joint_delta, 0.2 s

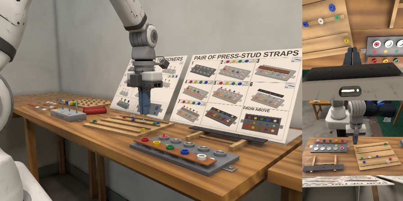R joints -20 22 110 0 48 14, 516 171 82, 0 0 -100, 11 -99 0, 3. Torso joints 400. Camera 65 -409 212, 63 77 -13, 77 -64 -2

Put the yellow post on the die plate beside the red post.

R555483527493489458497
